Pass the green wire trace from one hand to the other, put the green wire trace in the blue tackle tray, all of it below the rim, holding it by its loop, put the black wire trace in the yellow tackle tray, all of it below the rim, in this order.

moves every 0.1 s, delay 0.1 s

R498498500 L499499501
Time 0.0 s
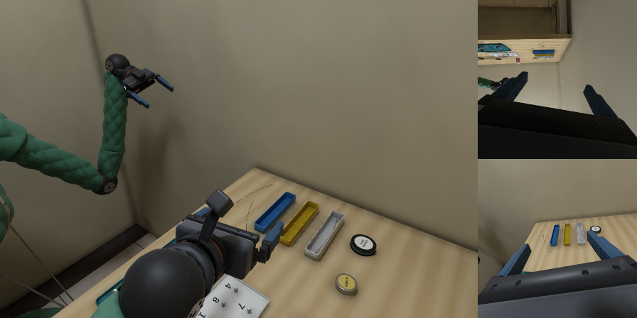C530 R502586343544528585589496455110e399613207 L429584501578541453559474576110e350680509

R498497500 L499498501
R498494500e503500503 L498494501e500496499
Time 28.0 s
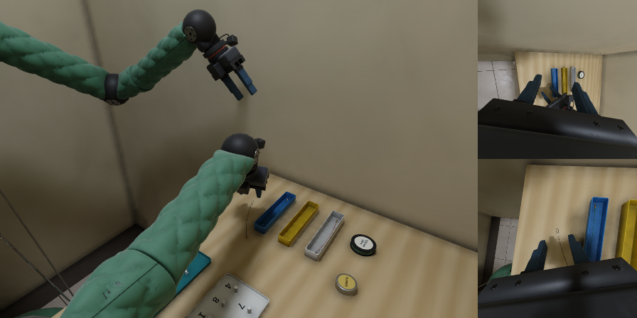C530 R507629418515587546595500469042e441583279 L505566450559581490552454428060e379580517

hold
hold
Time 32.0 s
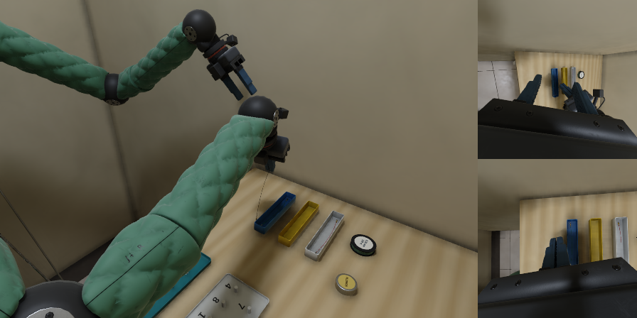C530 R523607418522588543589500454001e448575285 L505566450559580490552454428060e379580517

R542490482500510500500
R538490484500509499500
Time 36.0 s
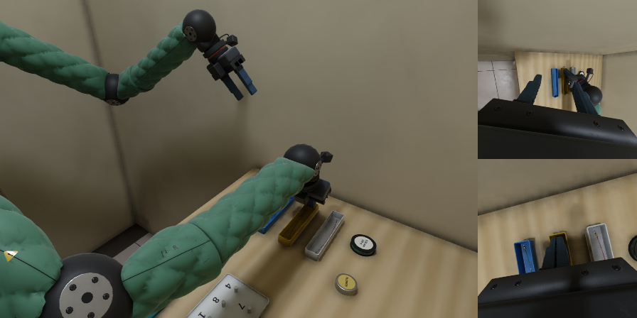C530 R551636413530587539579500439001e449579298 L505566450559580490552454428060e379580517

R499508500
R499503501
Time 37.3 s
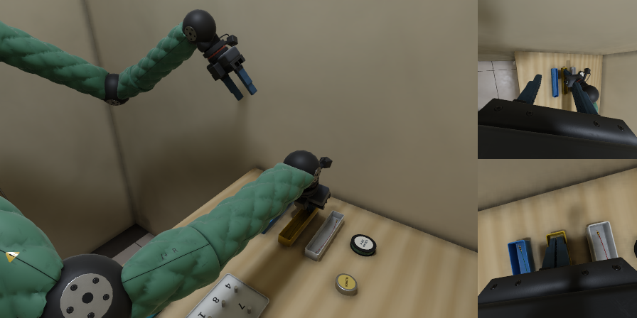C530 R552640413530587539579500439001e449581299 L505566450559580490552454428060e379580517

R499498501500500500507
hold
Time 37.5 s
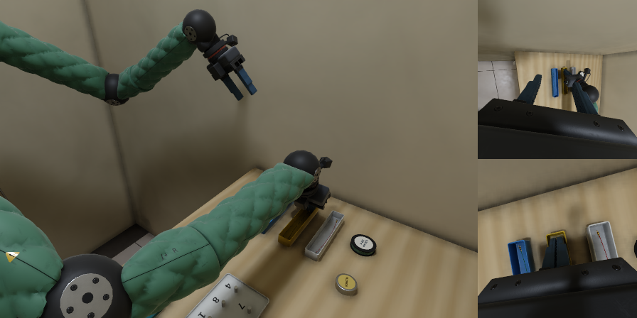C530 R552640413530587539579500439005e449581299 L505566450559580490552454428060e379580517

hold
R498498500500500500497
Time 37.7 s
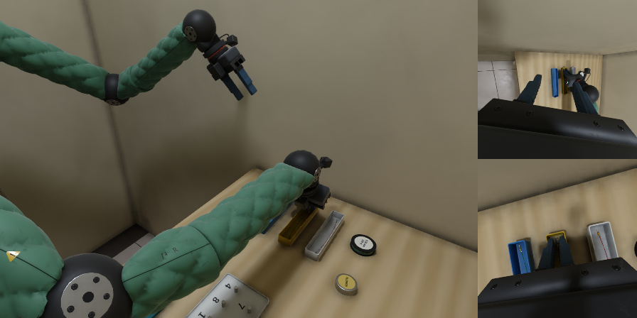C530 R552640413530587539579500439011e449580299 L505566450559580490552454428060e379580517

hold
R499494500
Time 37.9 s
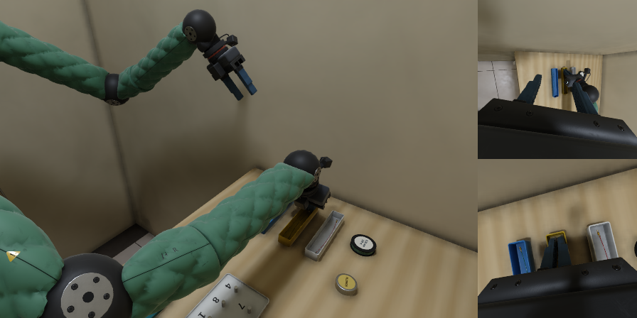C530 R552640413530587539579500439005e449580299 L505566450559580490552454428060e379580517

R499486500
R498477500
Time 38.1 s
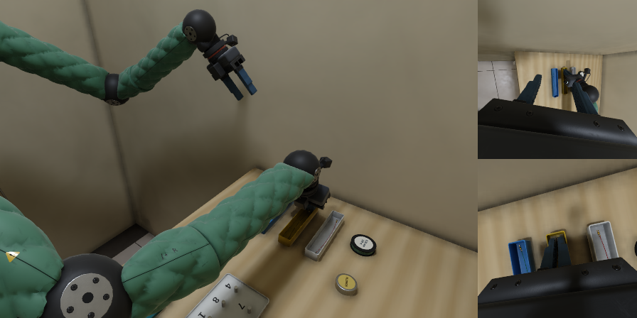C530 R551639413530587539579500439005e449580299 L505566450559580490552454428060e379580517

R497471500e505495505
R493466497
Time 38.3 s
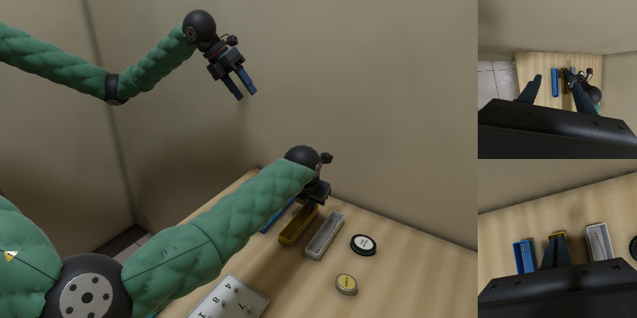C530 R551635413530587539579500439005e449579298 L505566450559581490552454428060e379580517

R483463494501500499500
R475459490501499498522
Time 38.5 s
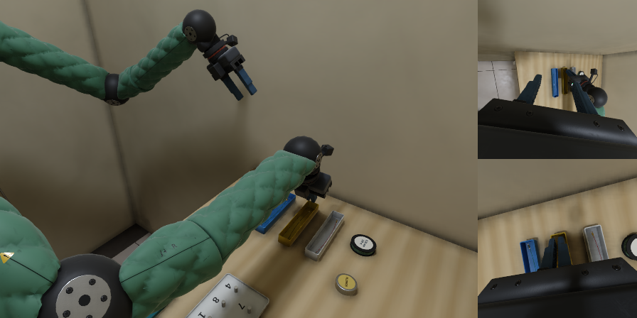C530 R550629413530587539579500439005e450578296 L505566450559581490552454428060e379580517

R470459488502499498500
R471461488502500499540
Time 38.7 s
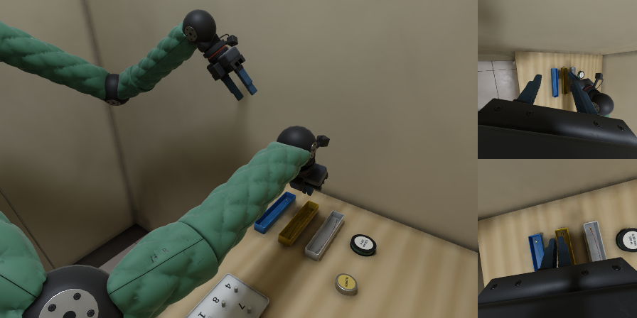C530 R546621411531586540579499439005e449577290 L505566450559580490552454428060e379580517

R474468490502500499535
R482477494
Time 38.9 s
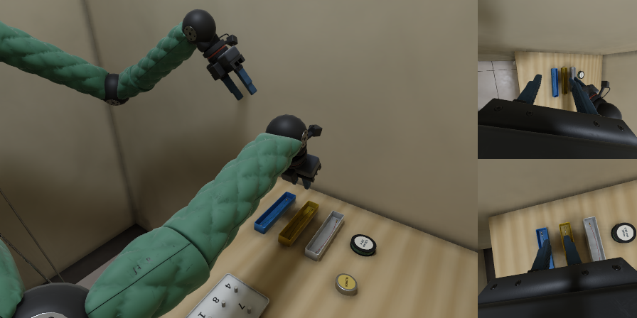C530 R540613408532585541579499439037e448575283 L505566450559580490552454428060e379580517

R491489498
hold
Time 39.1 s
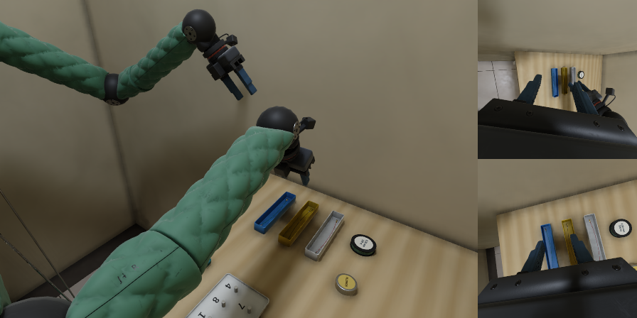C530 R536608406533585542579499439051e447574279 L505566450559580490552454428060e379580517

hold
R499498501
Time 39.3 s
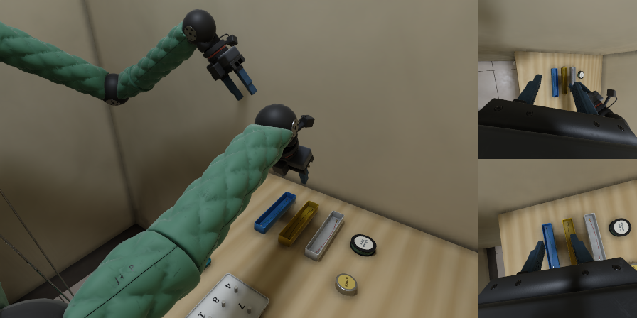C530 R535607406533585542579499439051e447574279 L505566450559580490552454428060e379580517

hold
hold
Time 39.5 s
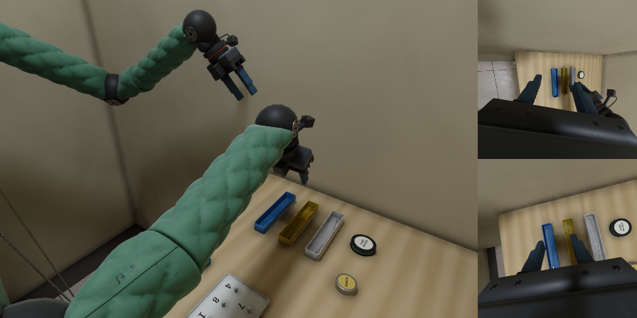C530 R535607406532585542580499439051e447574279 L505566450558581490552454428060e380580517

hold
hold
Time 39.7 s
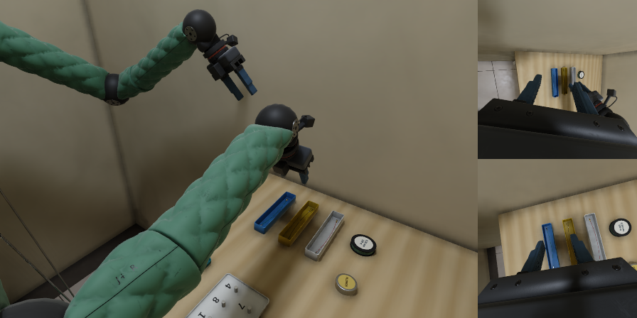C530 R535607406532585542580499439051e447574279 L505566449559581490552454428060e380580517

hold
hold
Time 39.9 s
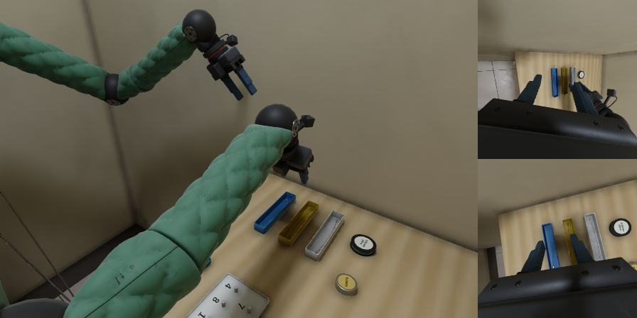C530 R535607406532585542580499439051e447574279 L505566449559580490552454428060e380580517

hold
hold
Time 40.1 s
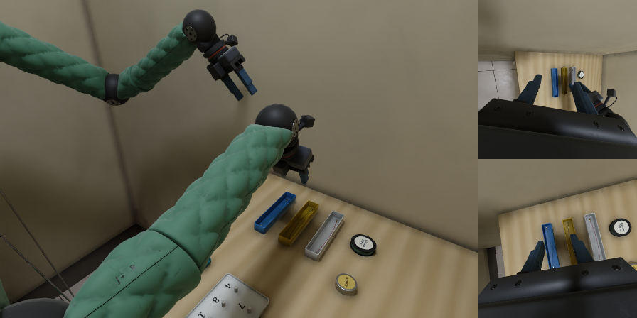C530 R535607406532585542580500439051e447574279 L505566450559581490552454428060e379580517

hold
hold
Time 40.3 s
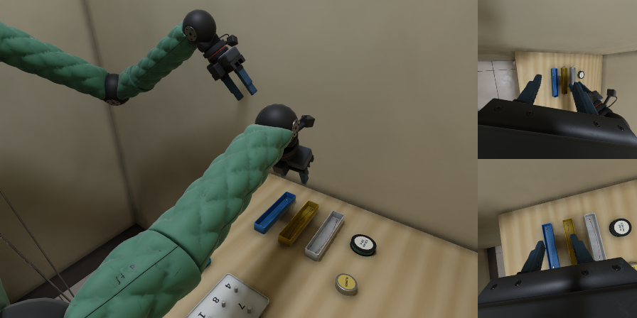C530 R535607406532585542580500439051e447574279 L505566450559581490552454428060e379580517

done
